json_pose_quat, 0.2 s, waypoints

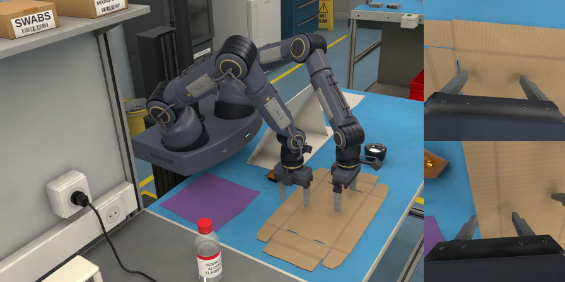R 448 -72 28, 6 0 -100, 100 4 6, 73. L 575 26 27, -1 4 -100, 3 -100 -4, 110. Base. Camera 1032 -1103 880, -59 66 -47, 77 63 -8
{"right": {"position": [0.448, -0.072, 0.028], "rotation": [0.020, 0.693, 0.720, 0.022], "gripper": 0.073}, "left": {"position": [0.575, 0.026, 0.027], "rotation": [0.019, -1.000, -0.017, 0.003], "gripper": 0.110}, "base": [0.000, 0.000, 0.000]}

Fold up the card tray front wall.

{"right": {"position": [0.443, -0.066, 0.027], "gripper": 0.070}, "left": {"position": [0.590, 0.019, 0.028], "rotation": [0.019, -1.000, -0.017, 0.002]}}
